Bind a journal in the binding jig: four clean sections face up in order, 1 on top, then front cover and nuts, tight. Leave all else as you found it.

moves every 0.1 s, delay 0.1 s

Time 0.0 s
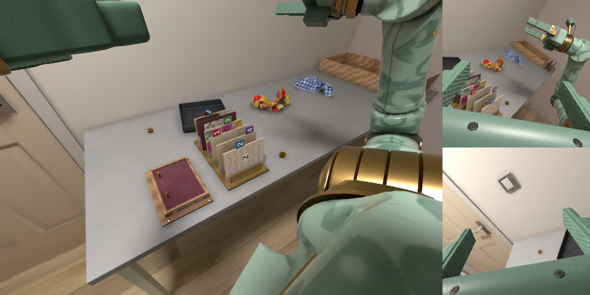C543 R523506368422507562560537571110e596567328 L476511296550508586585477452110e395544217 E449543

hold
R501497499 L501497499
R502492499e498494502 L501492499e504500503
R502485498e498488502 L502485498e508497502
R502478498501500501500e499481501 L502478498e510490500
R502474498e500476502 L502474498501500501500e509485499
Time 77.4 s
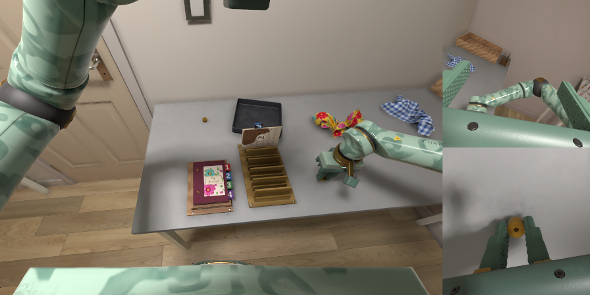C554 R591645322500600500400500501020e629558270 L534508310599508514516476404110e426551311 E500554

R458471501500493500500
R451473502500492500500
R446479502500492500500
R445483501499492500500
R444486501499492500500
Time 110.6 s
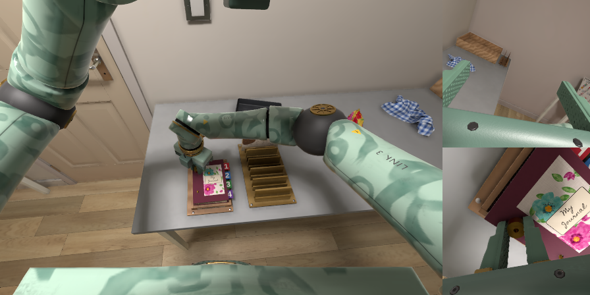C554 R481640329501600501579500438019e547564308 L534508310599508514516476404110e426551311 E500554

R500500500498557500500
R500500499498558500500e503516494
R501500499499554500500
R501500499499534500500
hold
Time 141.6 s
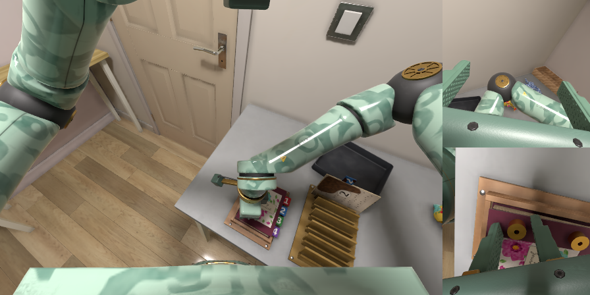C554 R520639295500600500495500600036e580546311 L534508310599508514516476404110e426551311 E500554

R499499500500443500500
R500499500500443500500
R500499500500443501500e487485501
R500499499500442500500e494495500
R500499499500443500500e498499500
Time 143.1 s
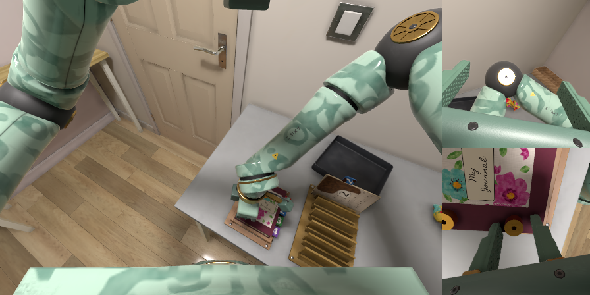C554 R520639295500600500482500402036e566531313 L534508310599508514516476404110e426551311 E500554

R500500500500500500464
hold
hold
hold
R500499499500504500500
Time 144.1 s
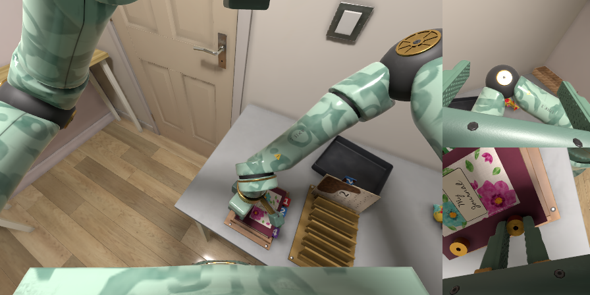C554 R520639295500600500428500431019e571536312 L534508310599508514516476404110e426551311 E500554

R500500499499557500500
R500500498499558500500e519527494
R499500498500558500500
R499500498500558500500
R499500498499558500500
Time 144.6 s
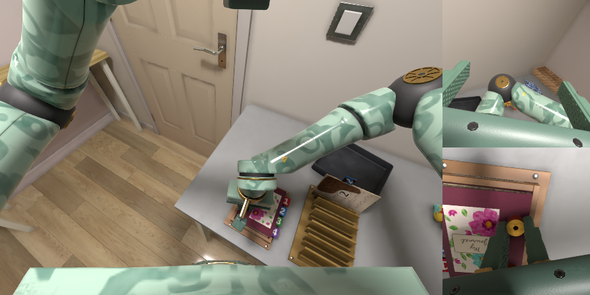C554 R520639295501600501404500528019e581548310 L534508310599508514516476404110e426551311 E500554

R499500498499557500500
R498500499500558500500
R498500499500557501500
R499500499500557501500
R499500499499557500500
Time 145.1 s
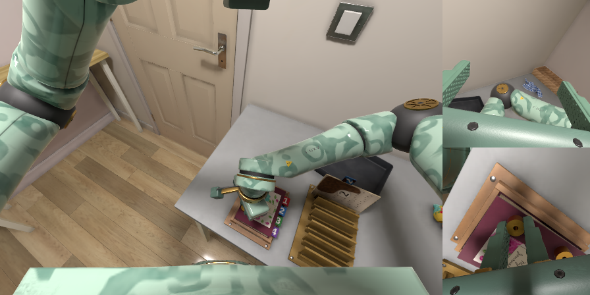C554 R520639295500600501475500597019e587560306 L534508310599508514516476404110e426551311 E500554

R499500500499558500500
R499500500500558500500e508526486
R500500501500558500500
R500500501500558500500e504513492
R500500501500557500500e501502499
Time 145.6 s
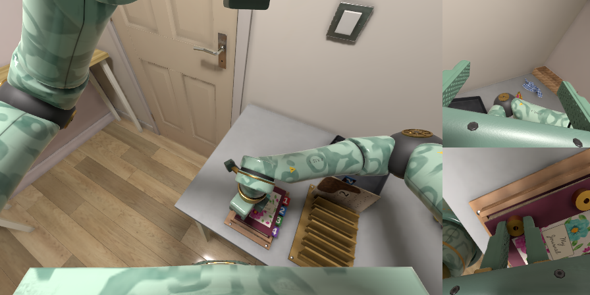C554 R520639295500600500571500570019e591572300 L534508310599508514516476404110e426551311 E500554

R499500501500557500500e500500500
R500500501500558500500e500501499
R500500501500558499500e500499501
R501500501500557499500e500498501
R501500501500557499500e500500500
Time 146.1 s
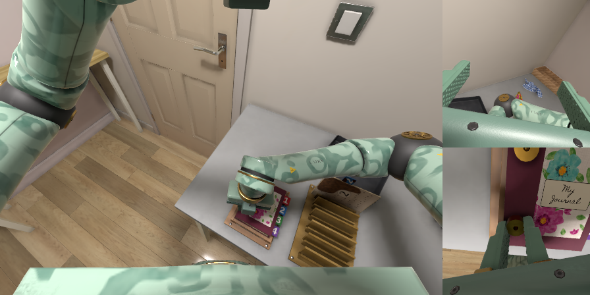C554 R520639295500600500597500474019e591573299 L534508310599508514516476404110e426551311 E500554

R502500501500554499500e500500500
R502500501500535499500
hold
hold
hold
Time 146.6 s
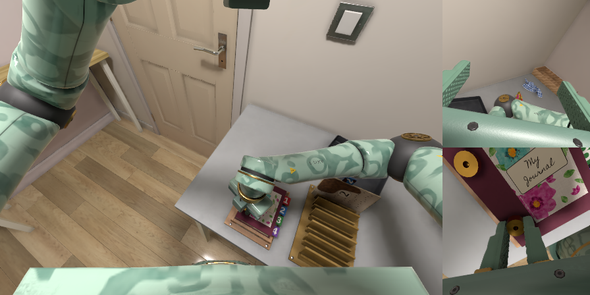C554 R519639295499600500564501423019e592574299 L534508310599508515516476404110e426551311 E500554

R503500500500500499517
hold
hold
R500500500
R499500500500487500500
R499500499500465500500
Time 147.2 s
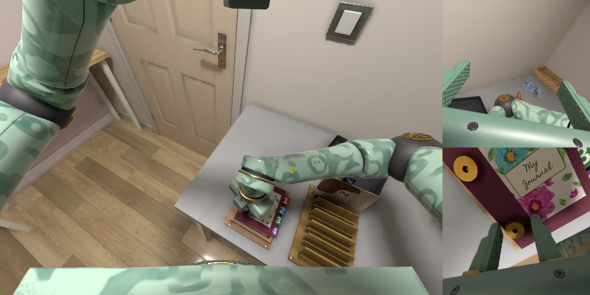C554 R520639295500600500563500423036e591573299 L534508310599508514516476404110e426551311 E500554

R500499499500449500500e494478513
R500499500500443501500
R499499500500442501500
R499499499500442500500
R500499499500443500500
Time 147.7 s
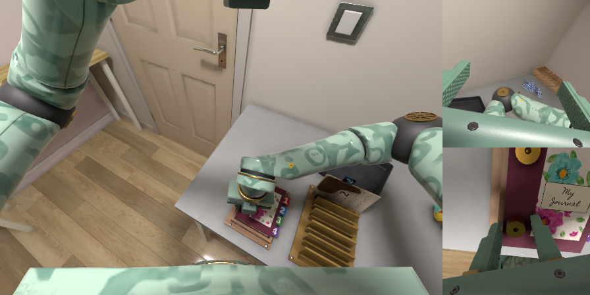C554 R520639295500600500600500496036e589564304 L534508310599508514516476404110e426551311 E500554

R500500499500443500500e490476510
R499500499500443501500
R499499500500443501500
R500499500500443500500
R500499500500443500500
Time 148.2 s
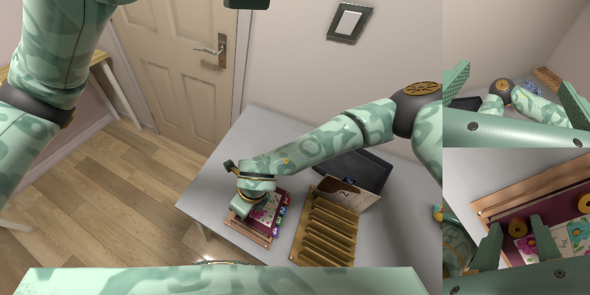C554 R520639295500600500554500584036e583552309 L534508310599508514516476404110e426551311 E500554

R499499499500442500500e483475507
R499499499500443500500
R500500499500443500500
R500500500500443501500
R500499500500442501500e486484501
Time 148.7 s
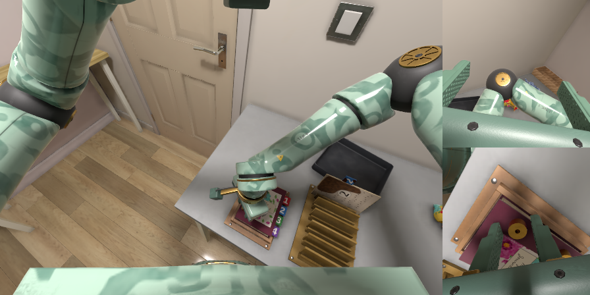C554 R520639295500600500455500589036e575540312 L534508310599508514516476404110e426551311 E500554

R500499499500442500500e490489501
R500500499500443500500e495498500
R500500500500443500500e498499500
R500499500500442500500e499499500
R500499500500443500500e500500500
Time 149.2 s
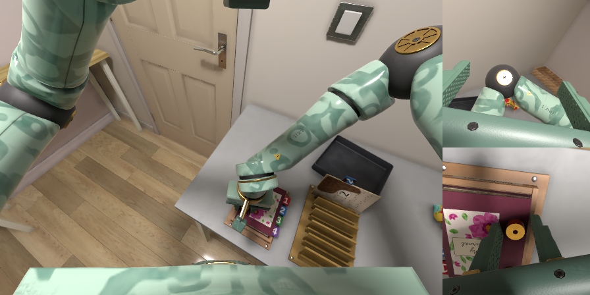C554 R520639295500600500400500506036e570535313 L534508310599508514516476404110e426551311 E500554

R500499499500443500500e500500500
R500500500500443500500e500500500
R500500499500442500500e494496500
R499500500500442501500
R500499500501455501500
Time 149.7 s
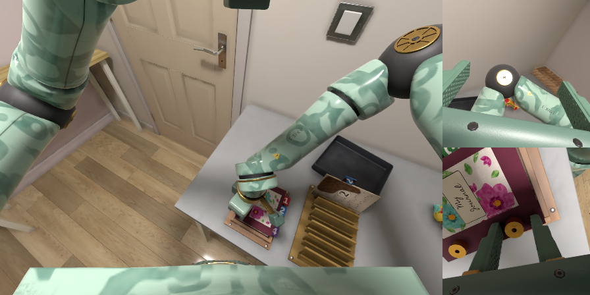C554 R520639295500600500444500417036e569535313 L534508310599508514516476404110e426551311 E500554

R500499500501477500500
hold
hold
R500500499500501500464
hold
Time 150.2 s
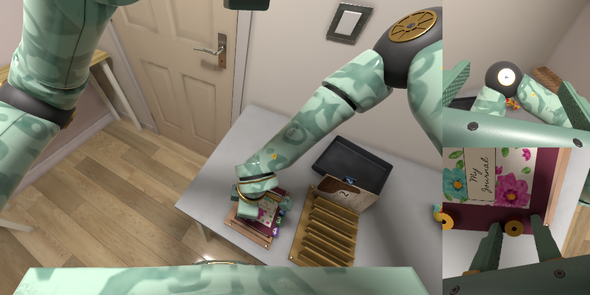C554 R520639295500600500482500402036e565531313 L534509310599508514516476404110e426552311 E500554

hold
hold
R500499499500512500500
R500499500499534500500
R500500500499551500500
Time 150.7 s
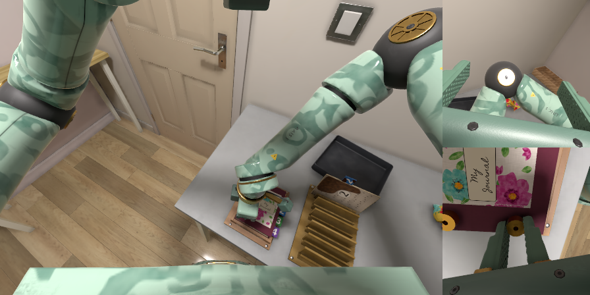C554 R520639295500600500476500403019e566531313 L534509310599508514516476404110e426552311 E500554

R500500499500557500500
R500500499500558500500
R500500499499557500500
R500500499499557500500
R500500499500557500500
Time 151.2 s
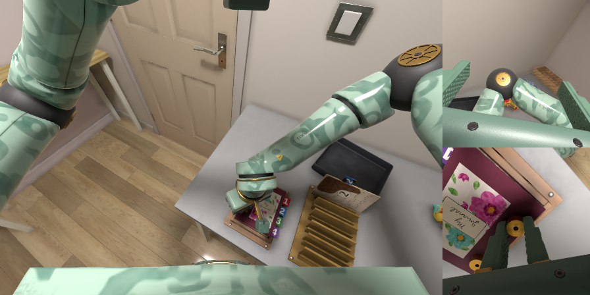C554 R520639295500600500406500466019e576542312 L534509310599508514516476404110e426551311 E500554

R500500498500557500500e518527493
R500500498500558500500
R500500499499558500500
R499500499499557500500
R499500499500557500500
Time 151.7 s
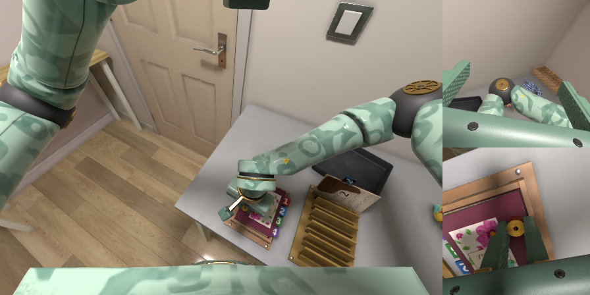C554 R520639295501600500424500564019e584554308 L534508310599508514516476404110e426551311 E500554

R499500499500557500500
R499500499500558501500
R500500500500557501500
R500500500500557500500
R500500500499557500500
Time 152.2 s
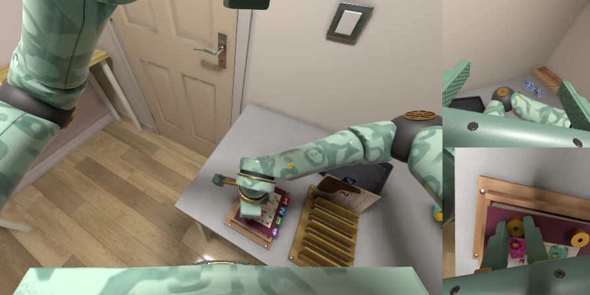C554 R520639295500600500517500599019e589566303 L534508310599508514516476404110e426551311 E500554

R500500500499558500500e505518490
R500500500500557500500e502508495
R500500500500557500500e501504497
R500500500500558500500e500501499
R500500500500558499500e500500501
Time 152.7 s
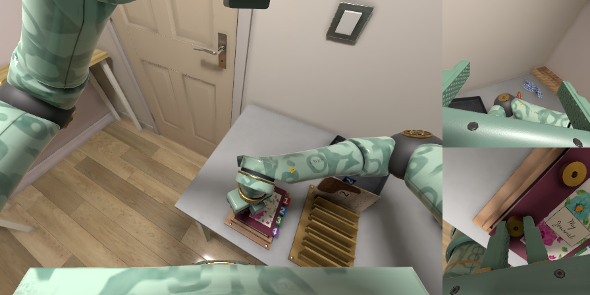C554 R520639295500600500593500536019e591572299 L534508310599508514516476404110e426551311 E500554

R501500501499557499500e500501500
R501500501499557499500e500501499
R501500501500558499500e500499500
R501500500500546499500e499498501
R502500500500523499500
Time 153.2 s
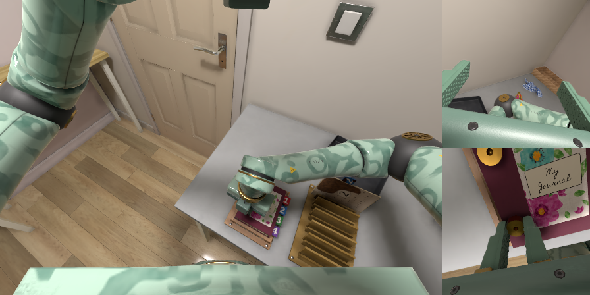C554 R520639295499600500578501437019e592573299 L534508310599508514516476404110e426551311 E500554

R502500500
hold
hold
R502500500500500499517
hold
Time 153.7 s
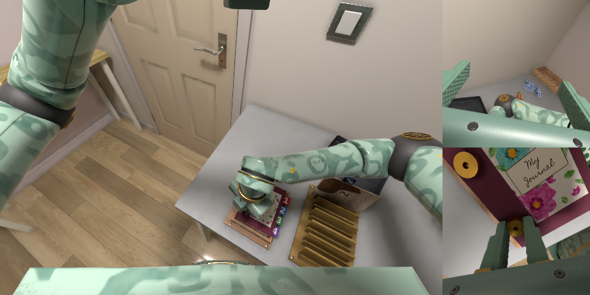C554 R520639295499600500563501423019e592573299 L534508310599508514516476404110e426551311 E500554

hold
hold
R499499499500487500500
R499499499500465500500
R499499500500448500500
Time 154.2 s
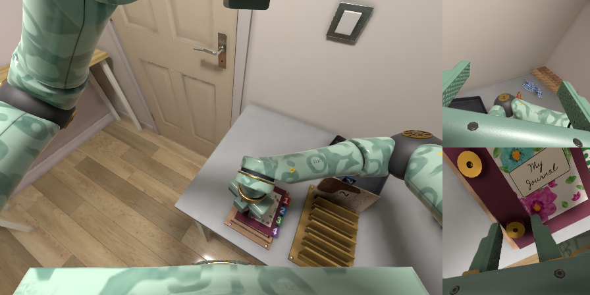C554 R520639295500600500573500432036e591572299 L534508310599508514516476404110e426551311 E500554

R500500500500443500500
R500500499500442501500e492475513
R500499499500443501500
R499499500500442500500
R499499500500442500500
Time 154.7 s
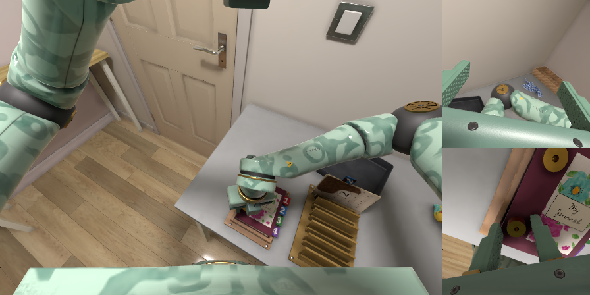C554 R520639295500600500596500527036e588561305 L534508310599508514516476404110e426551311 E500554

R500499499500443500500
R500499499500444501500
R499499499500443501500
R499500500500443500500e484476507
R500500500500443500500
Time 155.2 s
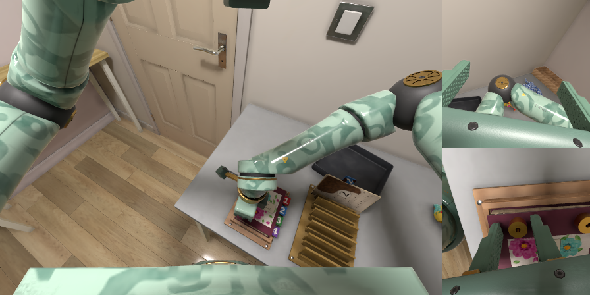C554 R520639295500600500525500597036e582549310 L534508310599508514516476404110e426551311 E500554

R500499500500444500500
R500499499500443500500
R499499499500442500500e479475504
R499500499500443501500e485483502
R500499500500442501500e495494500
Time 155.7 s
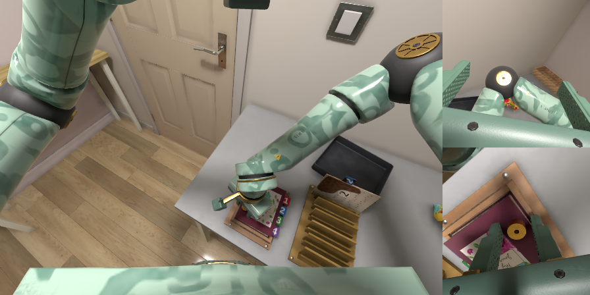C554 R520639295500600500429500571036e572537312 L534508310599508514516476404110e426551311 E500554

R501499500500443500500e499497500
R500500499500443500500e499500500
R499500499500443500500e497500500
R500499500500442500500e500500500
R500499500501443500500e499500500
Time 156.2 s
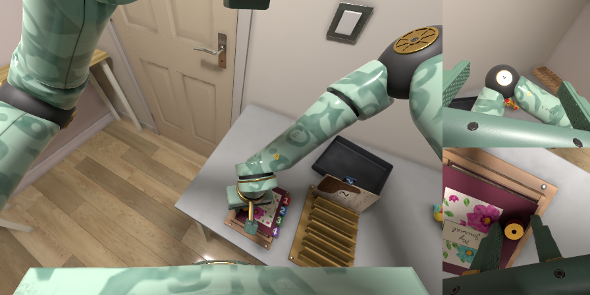C554 R520639295500600500403500475036e570535313 L534508310599508514516476404110e426551311 E500554

R500500500500442501500e500499500
R500500499500442500500e493495500
R500500500501443500500
R500499499500455500500
R500499500500477500500
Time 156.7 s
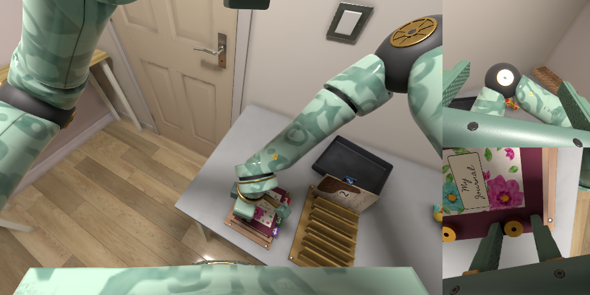C554 R520639295500600500471500404036e567533313 L534508310599508514516476404110e426551311 E500554

hold
hold
R500500499500501500464
hold
hold
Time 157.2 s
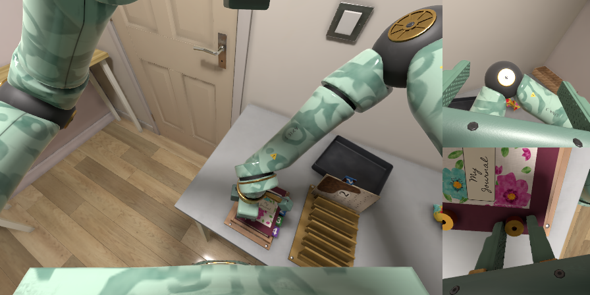C554 R520639295500600500482500402020e565530313 L534508310599508514516476404110e426551311 E500554

hold
R500499499500512500500
R500500499500534500500
R500500499500551500500
R500500499499558500500
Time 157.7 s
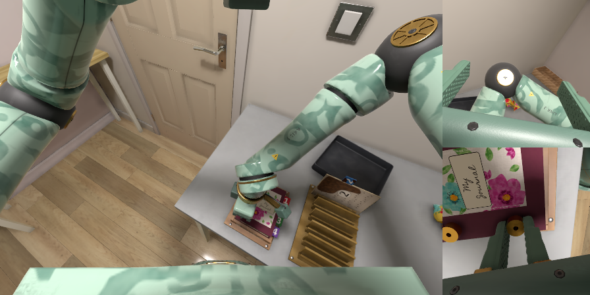C554 R520639295500600501453501412019e567532313 L534508310599508514516476404110e426551311 E500554

R500500499499559500500
R500500499499558500500
R500500499500558500500
R499500499500558500500
R499500499499559500500
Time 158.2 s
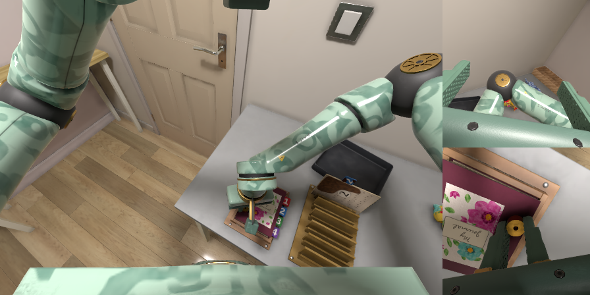C554 R520640295500600501400500496019e577543311 L534508310599508514516476404110e426551311 E500554

R499500499499559500500e518527492
R499500498500558500500
R499500498500558500500
R499500499500557501500
R499500499500558500500
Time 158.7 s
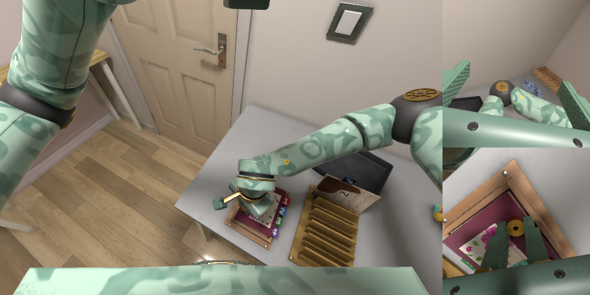C554 R520640295501600500446500584019e585556308 L534508310599508514516476404110e426551311 E500554

R499500499499559500500
R499500500499558500500
R500500500500558500500
R500500500500558500500
R500500501500558500500
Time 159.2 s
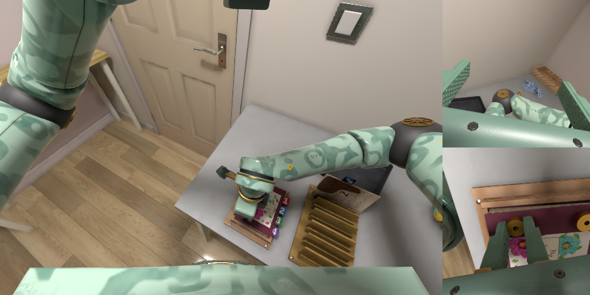C554 R520640295501600500545500589019e590567303 L534508310599508514516476404110e426551311 E500554

R500500501500558500500e504512493
R500500501500558500500e501503498
R500500501500557500500e500501499
R500500501500558499500e500501499
R501500501500558499500e500500500
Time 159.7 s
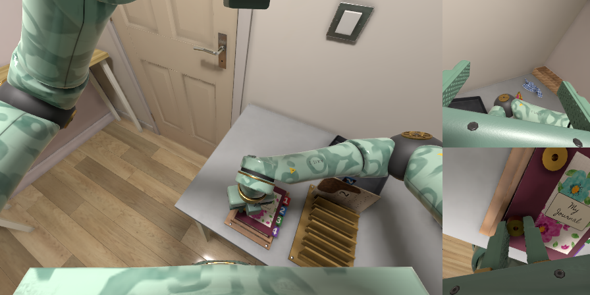C554 R520640295500600500600500506019e591573299 L534508310599508514516476404110e426551311 E500554

R501500501500558499500e500499501
R501500501500558499500e500500500
R502500500499545499500e501501499
R502500500499522499500
hold
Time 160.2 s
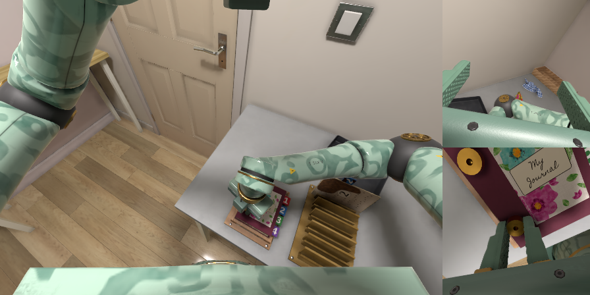C554 R519640295499600500565501424019e592574299 L534508310599508514516476404110e426551311 E500554

hold
R502500500500500499517
hold
hold
hold
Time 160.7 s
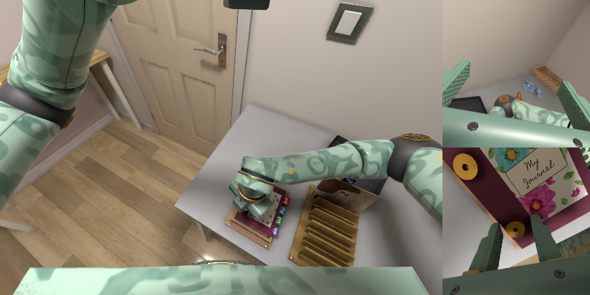C554 R520640295500600500563500423036e591574298 L534508310599508514516476404110e426551311 E500554

R500500500500496500500
R500500500500477500500
R500499499500456500500
R499499499500445501500
R499499499500442501500
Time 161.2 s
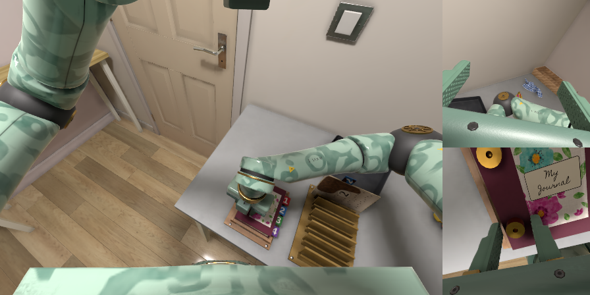C554 R520640295500600500589500455036e591570301 L534508310599508515516476404110e426551311 E500554

R500499500500442500500
R500499500500442500500e490475513
R499499499500442500500
R499499499500443501500
R500499500500443501500
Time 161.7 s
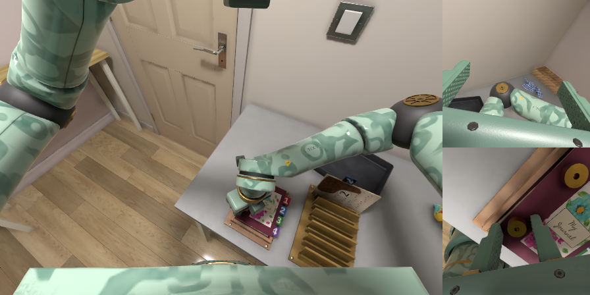C554 R520639295500600500583500555036e586558307 L534508310599508515516476404110e426551311 E500554

R500500500500443500500
R499500499500443500500e484475508
R499499499500442500500
R500499500500443500500
R500500499500443501500
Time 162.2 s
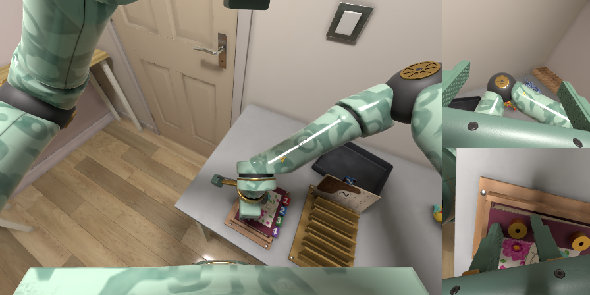C554 R520640295500600500494500600036e579546311 L534508310599508514516476404110e426551311 E500554

R500499499500443501500
R499499499500443500500
R499499500500443500500e485484502
R500500500500442500500e494493501
R501500500500443500500e499498500
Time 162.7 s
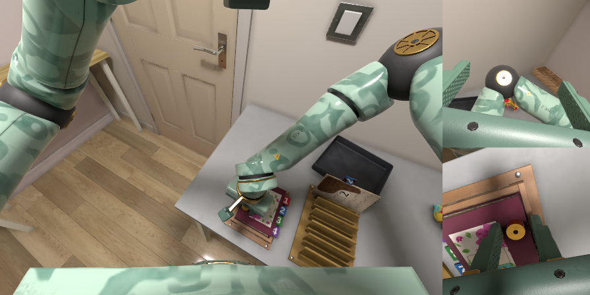C554 R520639295500600500411500546036e571536313 L534508310599508514516476404110e426551311 E500554

R500499500500443500500e501500500
R499499499500443500500e498500500
R500500499500442500500e498500500
R500499500500442501500e500497500
R500499500500443501500e500498500
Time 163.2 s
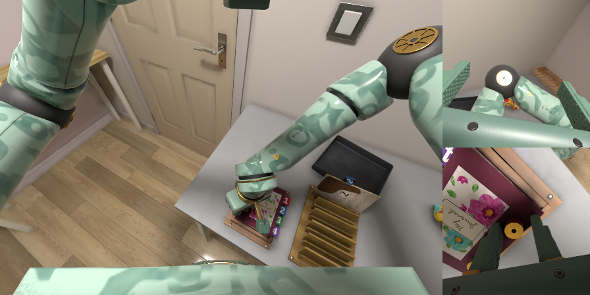C554 R520640295500600500416500446036e570535313 L534508310599508514516476404110e426551311 E500554

R500500500501443500500
R500500499501446500500e484487500
R499499499500465500500
hold
R501500500500498500500
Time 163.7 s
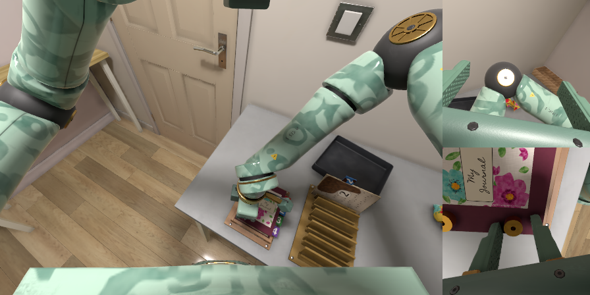C554 R520639295500600500482500402036e566531313 L534508310599508514516476404110e426551311 E500554

R501500500500500500464
hold
hold
hold
R500500499500504500500
